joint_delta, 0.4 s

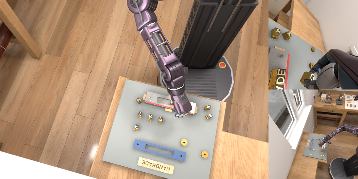R joints 8 54 -34 102 39 -35 -9, 456 -251 94, 23 -15 -96, 77 64 8, 7, tips 13 25 105, 13 50 106, 5 38 53, -8 34 48, -18 34 43. Torso joints 834. Base. Camera 722 -423 1071, -35 0 -94, -2 100 0

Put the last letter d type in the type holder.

R309324719613121308832493t501513497i502488496m500500500r499501499l500501499 B500500500
